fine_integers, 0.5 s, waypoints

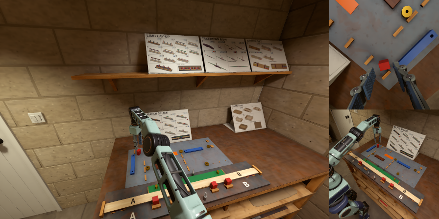R 715 154 110, 0 0 -100, -85 53 0, 46. Base. Camera 10 113 691, 90 -21 -39, -23 -97 0
71462,15355,11031,15165,-27442,26,4583,0,0,0

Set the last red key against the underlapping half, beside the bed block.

71595,15428,5584,15067,-27576,-66,4581,-5,5,0
